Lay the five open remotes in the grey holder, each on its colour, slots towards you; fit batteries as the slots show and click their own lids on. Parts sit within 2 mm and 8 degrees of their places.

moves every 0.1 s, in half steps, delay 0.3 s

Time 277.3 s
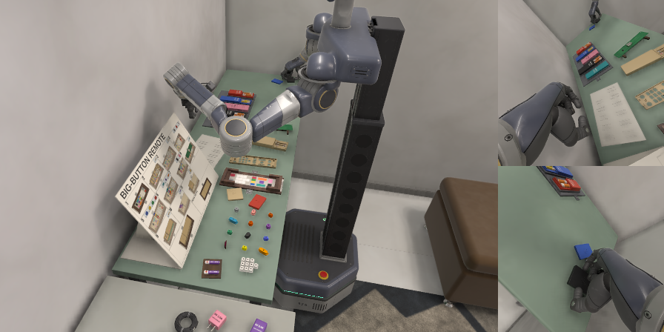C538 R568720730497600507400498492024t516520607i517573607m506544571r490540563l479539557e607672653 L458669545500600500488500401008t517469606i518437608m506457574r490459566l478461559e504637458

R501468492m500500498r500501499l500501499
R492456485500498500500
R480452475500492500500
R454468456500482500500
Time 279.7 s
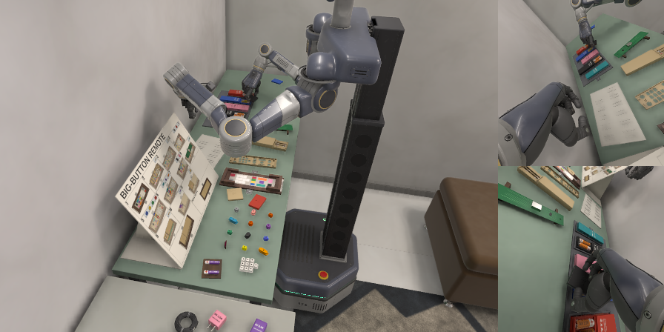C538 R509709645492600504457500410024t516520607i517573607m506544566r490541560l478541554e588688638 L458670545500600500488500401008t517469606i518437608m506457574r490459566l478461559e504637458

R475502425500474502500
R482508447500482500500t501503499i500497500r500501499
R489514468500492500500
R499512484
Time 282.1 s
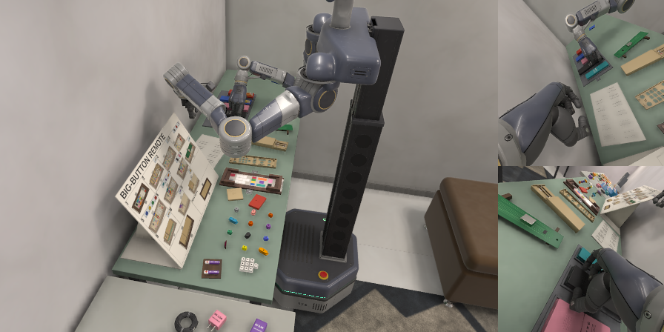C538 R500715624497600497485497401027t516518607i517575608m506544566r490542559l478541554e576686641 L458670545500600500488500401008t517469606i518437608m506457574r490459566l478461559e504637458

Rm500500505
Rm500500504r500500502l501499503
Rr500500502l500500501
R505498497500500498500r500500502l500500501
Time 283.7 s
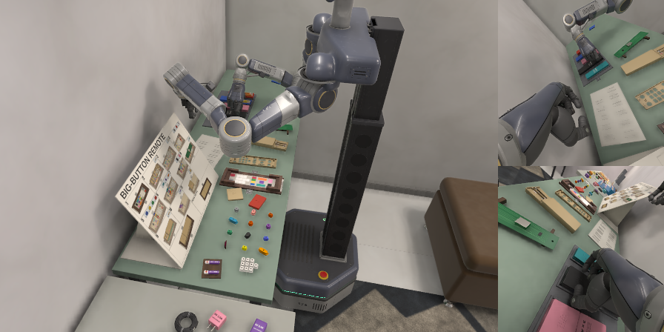C538 R498713624500600497482497402016t517525607i517567608m506544574r490540565l479539559e574685643 L458670545500600500488500401008t517469606i518437608m506457574r490459566l478461559e504637458

R505508497t501502501i500500501m500500501r500500501l500500501e485484518
R505516497t500501500i500499500
R505524497t500502500i500497500m500500498r500501498l500500498
R505532497t500500501i500499500m500500501r500500501l501500500
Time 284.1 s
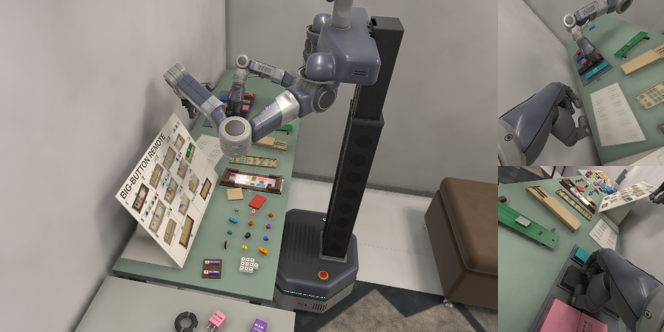C538 R498714624500600497482497402013t517527606i518565607m506544573r490540565l479539559e575685643 L458669545500600500488500401008t517469606i518437608m506457574r490459566l478461559e504637458

R505540497t500502500i500498500m500500499r500500499l500500499
R505540497m500500497r500500498l500501498
Rm500500497l500500497
R503538494m500500497r500500497l501501497
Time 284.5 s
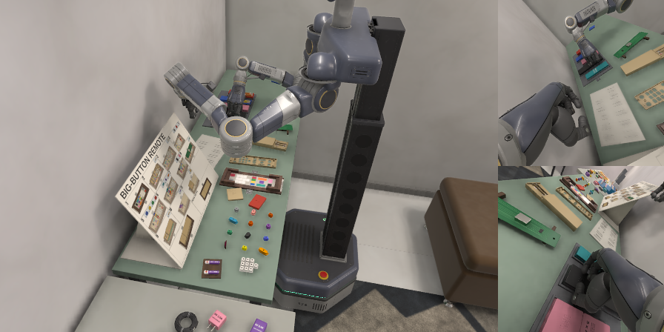C538 R498716624498600497482497402010t517530603i518566605m506544573r490540565l479539559e575685642 L459669544500600500488500401008t517469606i518437608m506457574r490459566l478461559e504637458

Rm500500497r500500497l501501498
hold
Rt501498504m500500497r500501498l500500498
R505534497
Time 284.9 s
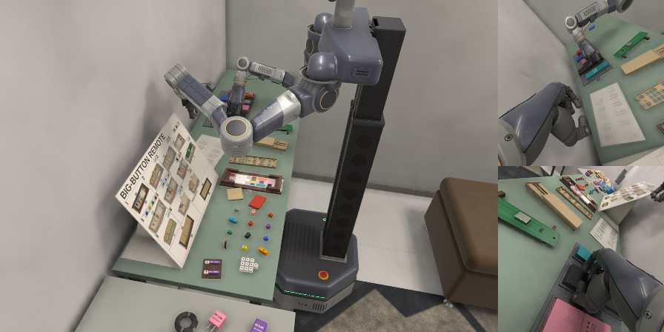C538 R498716624498600497482496402008t517531601i518565603m506544569r490540561l479540555e575685642 L459670544500600500488500401008t517469606i518437608m506457574r490459566l478461559e504637458

R505526497
R505514497
R505506497
R504500499i500500502
R504494499i500501502m500500501l500500501
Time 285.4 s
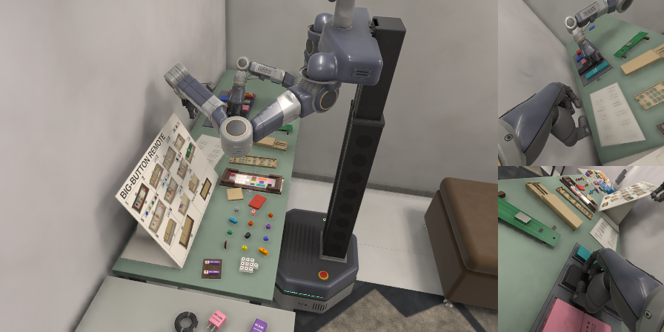C538 R498716624499600497482497402008t517531603i518564605m506544567r490541559l479540554e575685642 L458670544500600500488500401008t517469606i518437608m506457574r490459566l478461559e503637458

R506488499t500498502i499502501m500500502r500500501
R510478504t500497501i499503501m500500507r500499507l500499506
R514472514500502500500t500497501
R524472538500512500500m500500505
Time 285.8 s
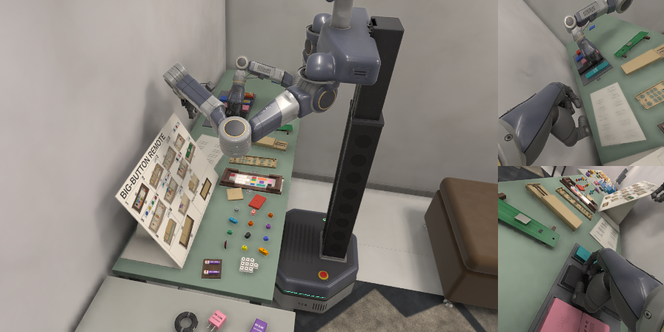C538 R498714624500600497482497402010t517529605i518565607m506544567r490541560l478540554e575685643 L458670545500600500488500401008t517469606i518437608m506457574r490459566l478461559e504637458

R535476560500522500500t500503500i500497500
R545482576500528498500t500503499i500498499r500500499l501500500e527488520
R550488585502530498500t500503500i500497500r499500500e529486523
R549490589502532500500i500499500r500500499e525486520
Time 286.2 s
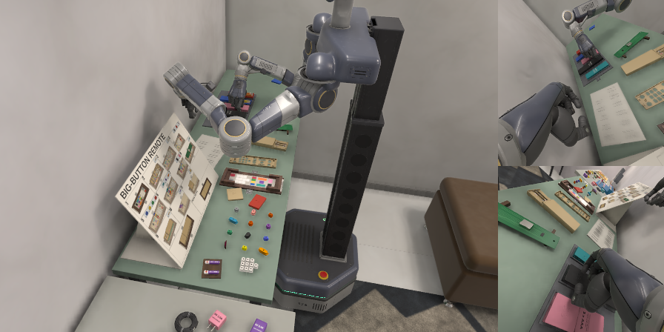C538 R502708633499600497473497404013t517527606i517567608m506543574r490540566l478539559e578684644 L458669545500600500488500401008t517469606i518437608m506457574r490459566l478461559e504637458

R549494589500532500500t500501500i500498500m500500497r500500497l500500498e521486521
R549496587500532498500t500499500i500499500m500500501r500500501l500500501
R547498586502532498500t500501499i500497499m500500499r500500499l500500499
R547498586502532498500t500501500i500499500m500500502r500500502l500500501
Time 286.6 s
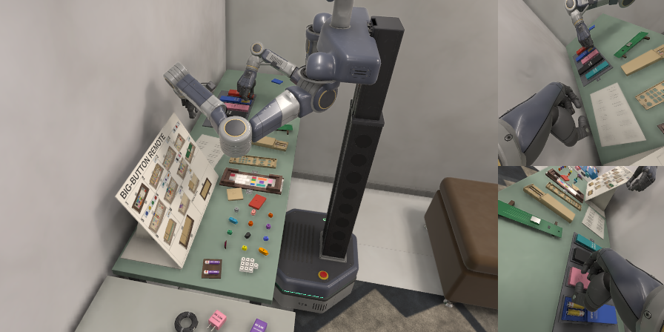C538 R511706650498600498453497412009t517530606i518564607m506543574r490540566l479539559e588684644 L458669545500600500488500401008t517469606i518437608m506457574r490459566l478461559e504637458

R549500587502530498500t500503499i500498499m500500498r500500498l500500498
R549500589502530498500t500500501i500501501m500500501r500500501l500500501
R547502588502532500500e508468540
R547504588502532500500e508464542
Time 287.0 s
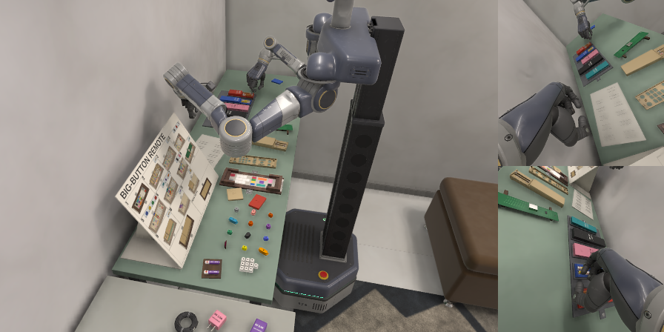C538 R522705671499600499433498426007t517531606i518562607m506543573r490540565l479539559e594683645 L458669545500600500488500401008t517469606i518437608m506457574r490459566l478461559e504637458

R549504587500532498500
R547506586500532498500
R547508586502532500500
R547512586502532500500
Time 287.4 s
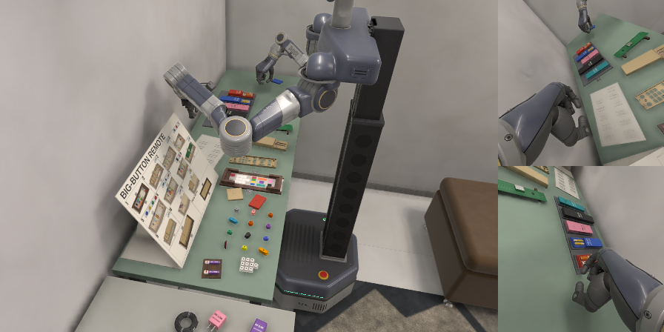C538 R532706691499600499417499445007t517531606i518563608m506543574r490540566l478539560e598678649 L458669545500600500488500401008t517469606i518437608m506457574r490459566l478461559e504637458

R546514582502530498500
R541518573502528498500
R535520560502524500500
R522522538502514500500
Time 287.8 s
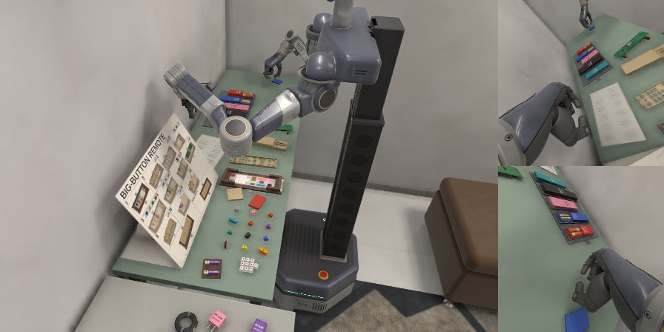C538 R544708714500600500405500469007t517531606i518563608m506543574r490540566l478539560e600673654 L458669545500600500488500401008t517469606i518437608m506457574r490459566l478461559e504637458

R512522516502506500500
R506514501
hold
R503500494
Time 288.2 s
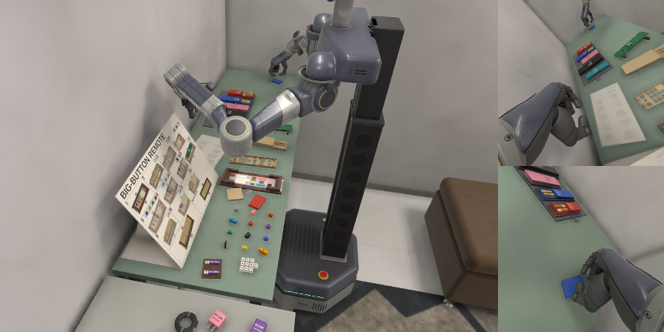C538 R549712724500600500402500481007t517531606i518563608m506543574r490540566l478539560e600670657 L458669545500600500488500401008t517469606i518437608m506457574r490459566l478461559e504637458

hold
hold
R499512492
R499526492498500500500
R501528492e474476526
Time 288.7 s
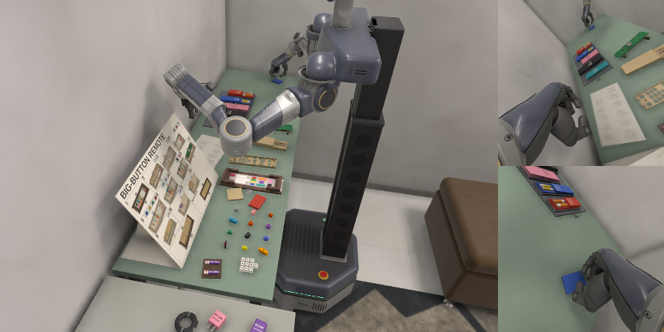C538 R549714725500600501402500481007t517531606i518563608m506543574r490540566l478539560e600670657 L458669545500600500488500401008t517469606i518437608m506457574r490459566l478461559e504637458

R503520494
R505512495
R501508492
R500506490
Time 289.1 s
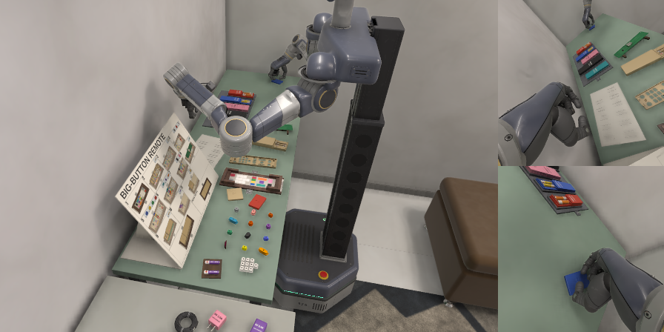C538 R549719725500600499402500481007t517531606i518563608m506543574r490540566l478539560e599670657 L458670545500600500488500401008t517469606i518437608m506457574r490459566l478461559e504637458

R500504486
R499504480t500499500
R496504473
R495504469i499501501
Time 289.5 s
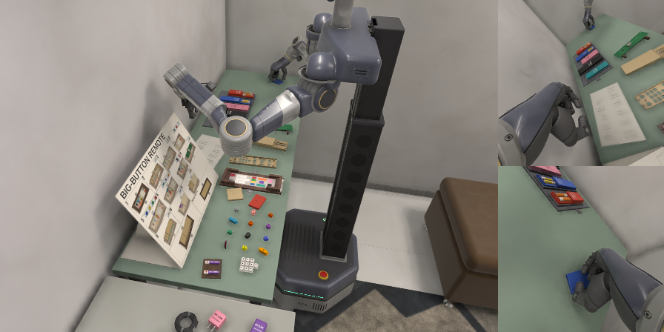C538 R549720725500600500402500481007t517531606i518563607m506543574r490540566l478539560e599671657 L458669545500600500488500401008t517469606i518437608m506457574r490459566l478461559e504637458

R495504467i499502501
R493504465
R493504465
R495504469i499502502
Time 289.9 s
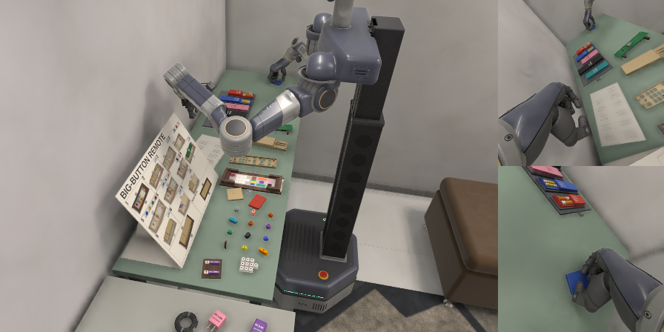C538 R547720720500600500402500481007t517530606i518562607m506543574r490540566l478539560e600675653 L458670545500600500488500401008t517469606i518437608m506457574r490459566l478461559e504637458

R496504473
R497504477
R499504484i499502502
R502500488
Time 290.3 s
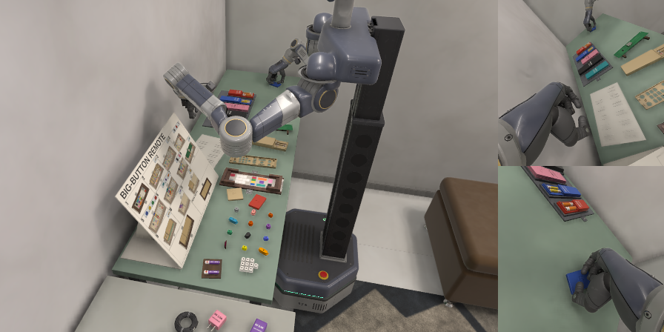C538 R546720715500600500402500482008t517530606i518563607m507543574r490540566l478539560e600678649 L458670545500600500488500401008t517469606i518437608m506457574r490459566l478461559e504637458

R503494492
R503478494i499502501
R501462494i500501500
R501458494500490500500i500499499
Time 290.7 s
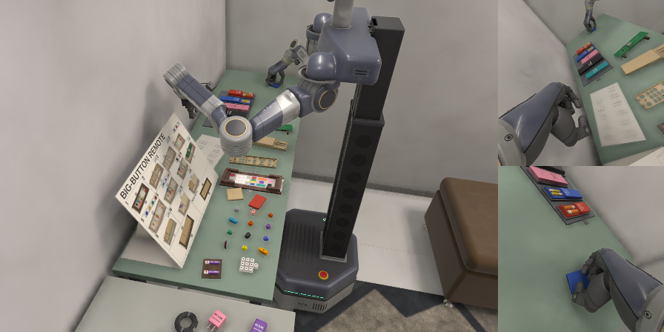C538 R545720713500600500402500481008t517530606i518564608m507543574r490540566l478539560e600679648 L458670545500600500488500401008t517469606i518437608m506457574r490459566l478461559e504637458

R503466494500480500500
R503478496500472502500
R503490496500466502500t500496500i500503499e475452555
R501494494500462502500t499488501i499512499e471450556
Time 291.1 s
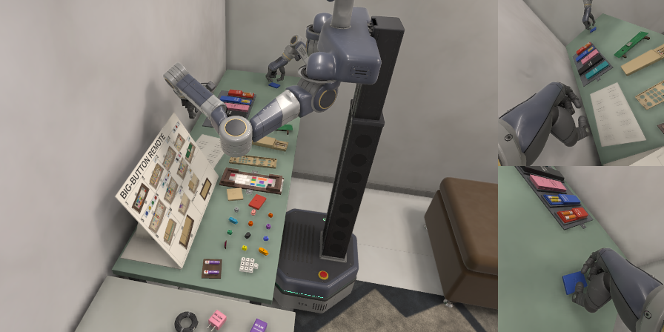C538 R545712713501600500403500476009t517530606i517565609m506543574r490540566l478539560e601676651 L458669545500600500488500401008t517469606i518437608m506457574r490459566l478461559e504637458

R503496492500462500500
R503498492500464500500i499508500
R501500494498464502500t499497499
R501502494498462502500
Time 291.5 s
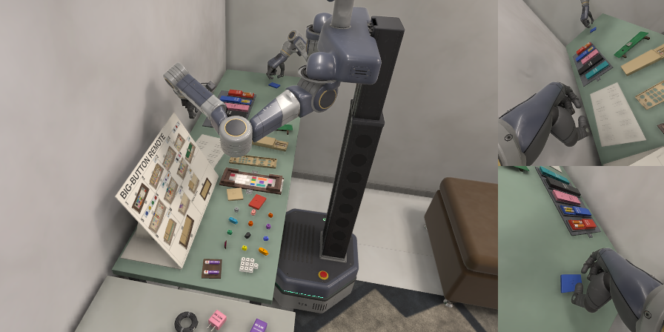C538 R545710713500600500414500449023t517521607i517573608m506543574r490540566l478539560e599670658 L458670545500600500488500401008t517469606i518437608m506457574r490459566l478461559e504637458

R499502492500462502500
R497498491502464502500
R495496491504468503500
R493500491504476501500
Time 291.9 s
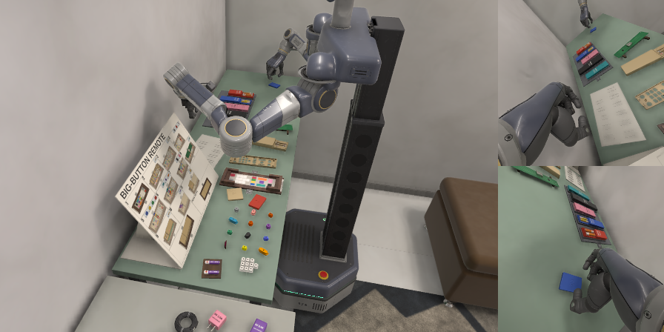C538 R545711713499600498429498429027t516518606i516576608m506543574r490540566l478539560e595664663 L458669545500600500488500401008t517469606i518437608m506457574r490459566l478461559e504637458

R493504491504486501500
R493498493506492503500
hold
hold
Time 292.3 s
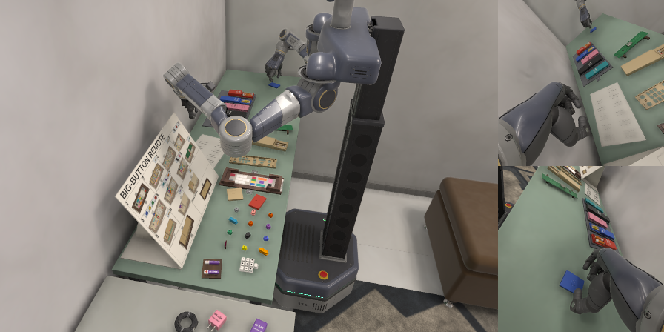C538 R545713712500600497444498417027t516518606i516576608m506543574r490540566l478539560e591661666 L458669545500600500488500401008t517469606i518437608m506457574r490459566l478461559e504637458

R493488491
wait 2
R494488489
hold
R494488489
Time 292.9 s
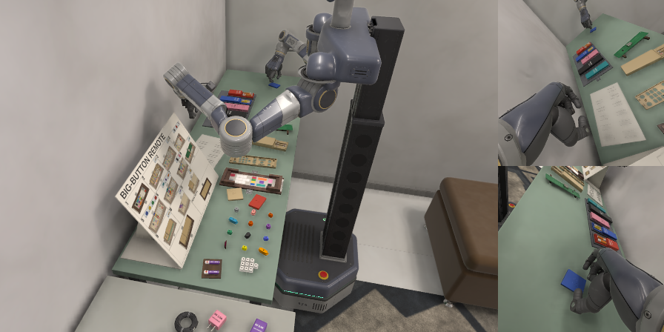C538 R545714713499600498444498417027t516518606i516576608m506543574r490540566l478539560e591661666 L458669545500600500488500401008t517469606i518437608m506457574r490459566l478461559e504637458

hold
hold
hold
R491502495506498503500
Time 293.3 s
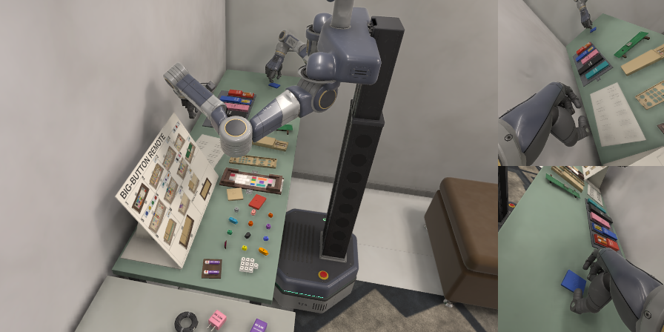C538 R545714712499600498444498417027t516518606i516576608m506543574r490540566l478539560e592662665 L458669545500600500488500401008t517469606i518437608m506457574r490459566l478461559e504637458

R488516496
R489518494506498503500
R491512491t501504500i501496500
R491502491i501495500
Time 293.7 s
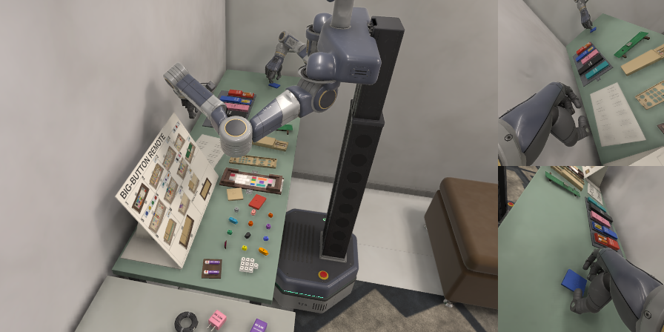C538 R544717713499600498444498417027t516518606i516576608m506543574r490540566l478539560e590662665 L458669545500600500488500401008t517469606i518437608m506457574r490459566l478461559e504637458

Rt501504500
Rt500503500i500495500
Rt500498500i500499500
Rt500500499i500497499m500500499r500500499l501500499
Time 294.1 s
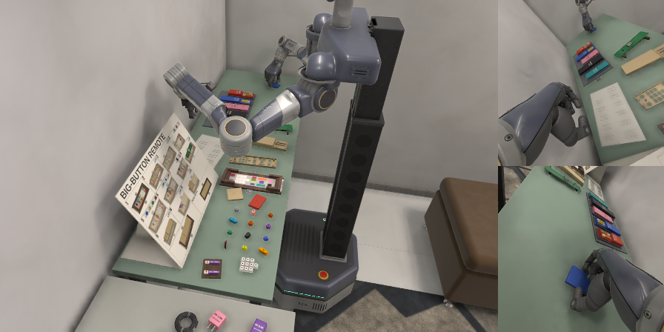C538 R544720713499600498443498418021t516521607i517571608m506543574r490540566l478539560e590663665 L458669545500600500488500401008t517469606i518437608m506457574r490459566l478461559e504637458

Rt500501499m500500497r500500497l501500497
Rt500503500i500497499
Ri500496499m500500497r500500497
Rm500500497r500500497l500500498
Rm500500497l500500498
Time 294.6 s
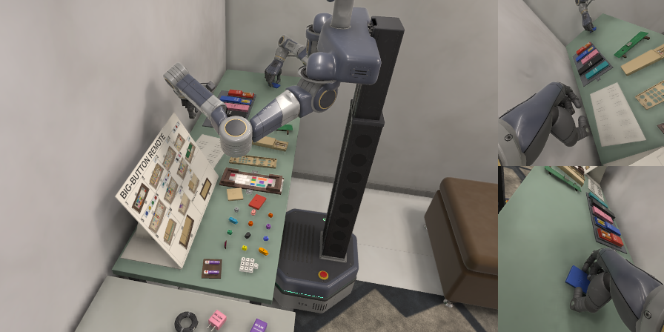C538 R544720713499600498443498418021t517520606i517571608m507543572r490540564l479539557e590663665 L458670545500600500488500401008t517469606i518437608m506457574r490459566l478461559e504637458

R489482492t500502499m500500497r500501498
R491470493r500501498l500501498
R491456491
R486442484
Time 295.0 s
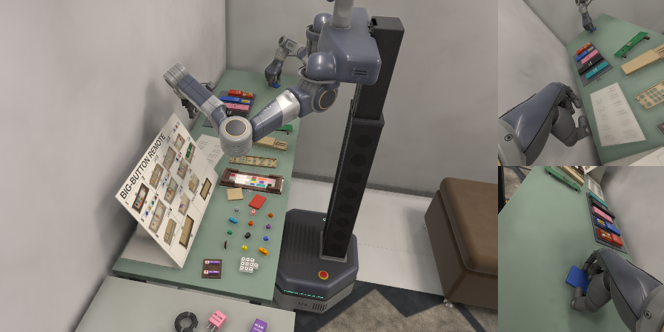C538 R544720713500600498442498418021t517521607i517571608m507543568r490540561l479539555e590663665 L458670545500600500488500401008t517469606i518437608m506457574r490459566l478461559e504637458

R473438476504496503500
R446458459e459482516
R422482443
R415494436502494500500
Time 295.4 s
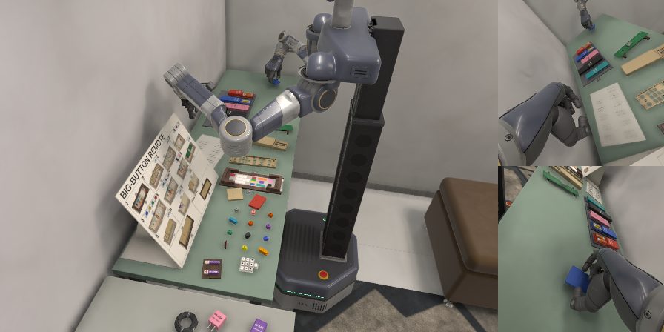C538 R541710710499600498443498418021t517521607i517571608m507543567r490541559l479540554e591663665 L458669545500600500488500401008t517469606i518437608m506457574r490459566l478461559e504637458

R418496431502490500500
R425498426502488500500
R433498421500484502500
R442498414500478502500
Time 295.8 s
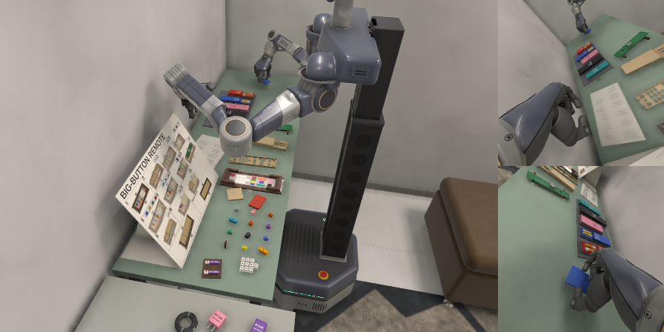C538 R524710699500600499446499416021t517521607i517571608m507543567r490541559l479540554e586667662 L458670545500600500488500401008t517469606i518437608m506457574r490459566l478461559e504637458

R452498407500476500500e447494500
R465500401500474500500e456496497
R475500399500470500500
R486500405498470500500e464498498
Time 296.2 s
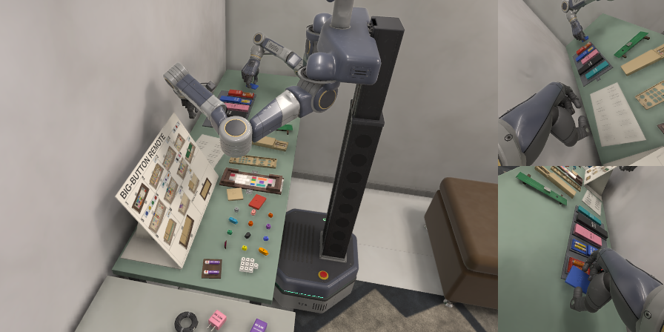C538 R510709681500600500459500409021t517521607i517571608m507543567r490541559l479540554e580672659 L458669545500600500488500401008t517469606i518437608m506457574r490459566l478461559e504637458

R496502420498476500500e476490508
R500512449500486500500e478486511
R500520474500494500500
R502516486
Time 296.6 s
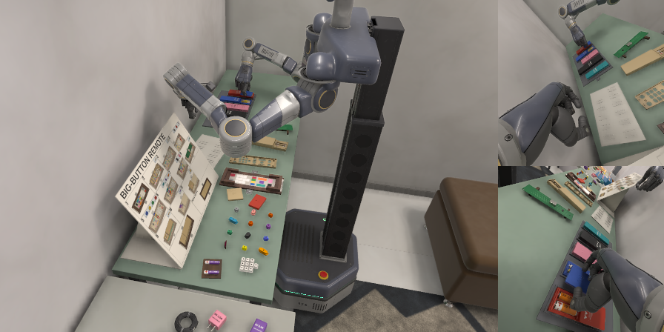C538 R506709661500600500479500402021t517521607i517571608m507543567r490541559l479540554e578675656 L458670545500600500488500401008t517469606i518437608m506457574r490459566l478461559e504637458

hold
hold
hold
hold
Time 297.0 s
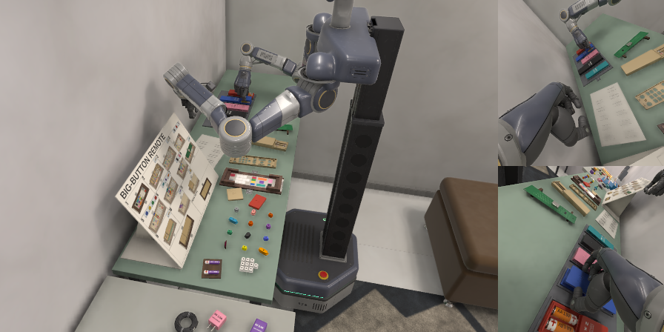C538 R505712658500600500482500402021t517521607i517571608m507543567r490541559l479540554e578675655 L458669545500600500488500401008t517469606i518437608m506457574r490459566l478461559e504637458

hold
hold
R507502495
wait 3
R503506496499498494500
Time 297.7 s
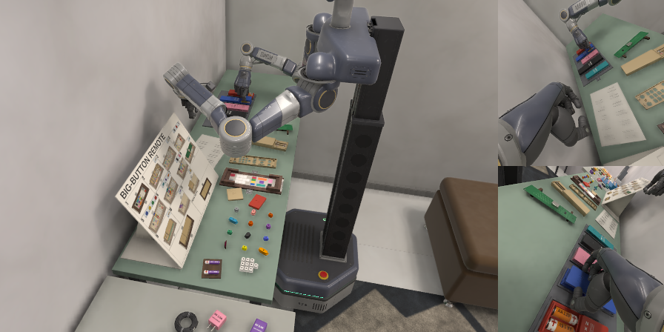C538 R505713658500600500482500402021t517521607i517571608m507543567r490541559l479540554e578676655 L458670545500600500488500401008t517469606i518437608m506457574r490459566l478461559e504637458

R503512496498496490500
R505514497499498492500
R505512495
R503508494
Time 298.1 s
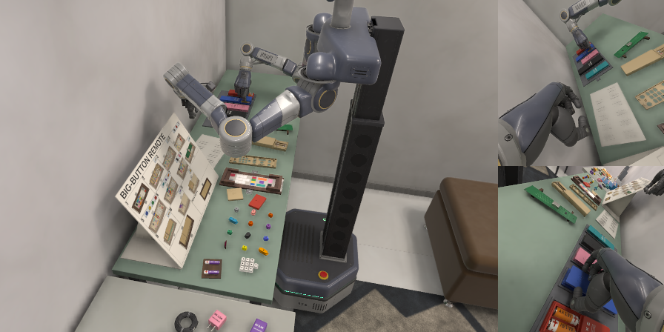C538 R505713659503600499483500402021t517521607i517571608m507543567r490541559l479540554e576675655 L458669545500600500488500401008t517469606i518437608m506457574r490459566l478461559e504637458

R501506496
R503504496
Rt499502499i501497499m500501499r500501500
R505502495t499501500i500499500m500500499
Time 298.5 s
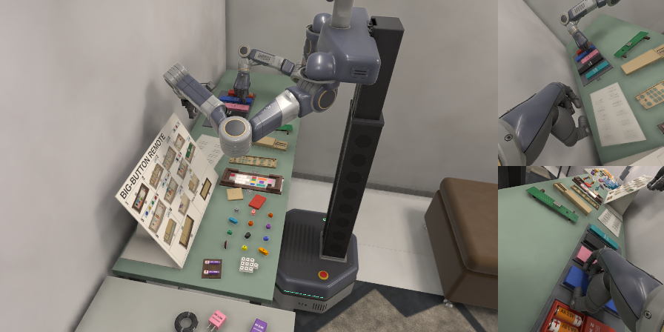C538 R505716658506600499483500401021t517521607i517571608m507543567r490541559l479540554e576675655 L458670545500600500488500401008t517469606i518437608m506457574r490459566l478461559e504637458

R505504495t500499500i500501500m500499500r500499500
Rt500497500i500502500m500499501r500499500
Rt500496500i500504500
Ri499504500
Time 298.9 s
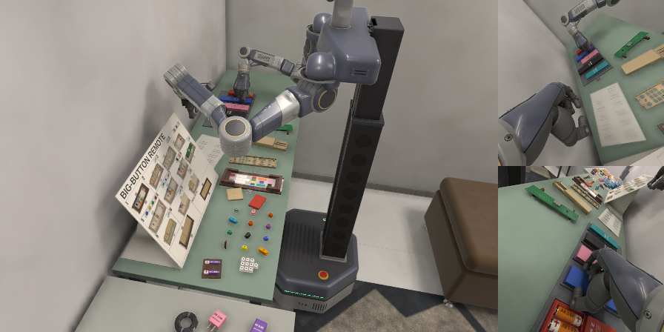C538 R505716659505600499483500401021t516521607i517571608m507544566r490542559l479540554e576675655 L458669545500600500488500401008t517469606i518437608m506457574r490459566l478461559e504637458

Rt500499500i499503500m500500502r500500502l500500502
Rm500500504r500501503
Rm500501505r500500504
Rm500501505r499501503l500500502
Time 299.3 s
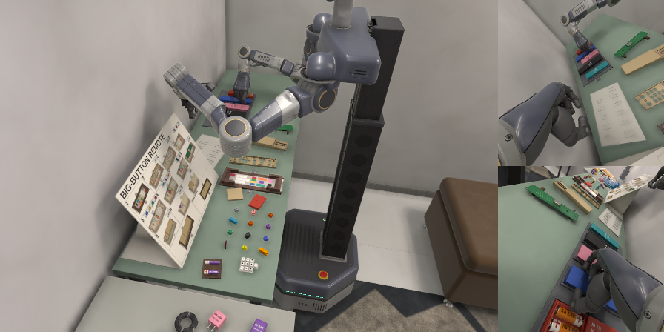C538 R505717659505600499483500401027t516517607i516575608m507543568r490540560l479540554e576675655 L458670545500600500488500401008t517469606i518437608m506457574r490459566l478461559e504637458

Rr500500502
R505496497r500500502l500500502
R505492497498500502500l500500502
R505490497497500504500
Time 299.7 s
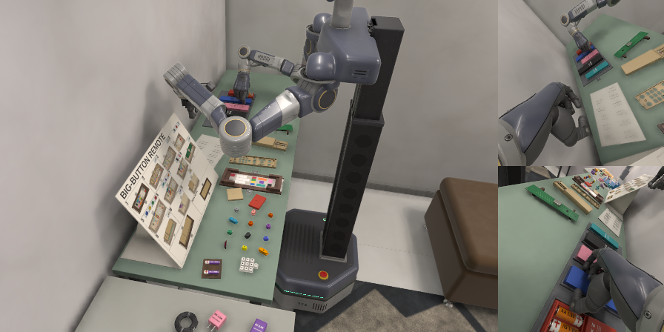C538 R505716659505600499483500401027t516517607i516576608m507544573r490541564l478540557e576675655 L458669545500600500488500401008t517469606i518437608m506457574r490459566l478461559e504637458

R505490497497500506500t500505500i500496500r500499501l501499502
R505492495497500508500t501513499i502488500
R507496495499500508500
Ri501495500
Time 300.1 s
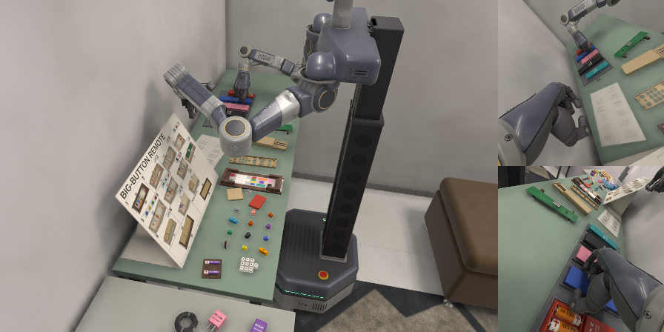C538 R505715659503600498483498401027t516517607i516576608m507544574r490541565l478540558e576675655 L458670545500600500488500401008t517469606i518437608m506457574r490459566l478461559e504637458

R505502497t500498500i500499499
Rt499495500i500497499m500500498r500501498l500500498
R503502494t500498500i500498500m500500501r499500500l500499500
R503504494t500502500m500500501l500500501
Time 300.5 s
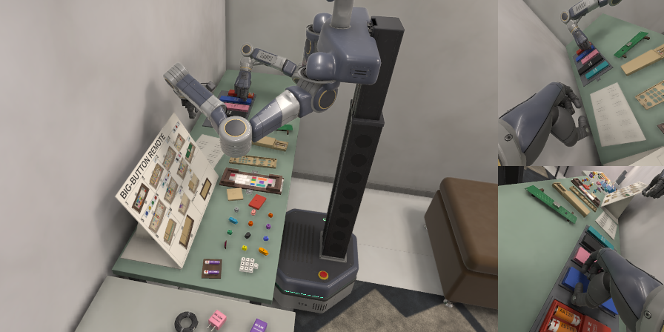C538 R505714659499600497483497402009t517530606i518565608m507544574r490540566l479539560e578676654 L458669545500600500488500401008t517469606i518437608m506457574r490459566l478461559e504637458

Rt501504500r500500501l500500501
R505504495t500501500i500499500
R505508497t500502499i500497499m500500497r500501498l500501498
R505516497t500501500i500499500m499500500r500501500l501500500
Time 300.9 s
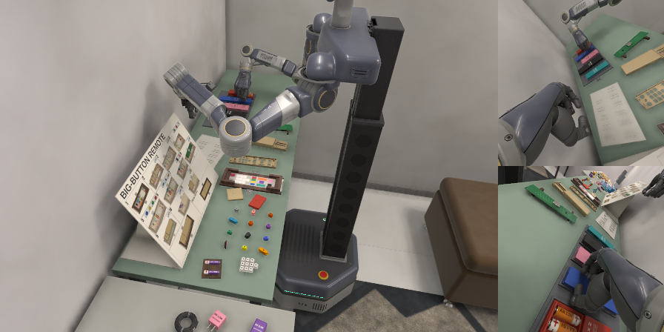C538 R505715659499600497483497402011t517528606i518563608m507544574r490540566l479539560e577676654 L458670545500600500488500401008t517469606i518437608m506457574r490459566l478461559e504637458

R505524495i500501500r500500501
R507532495t500501500m500500502l500500501
R507540495
R505540493498500498500t500498502i499503502
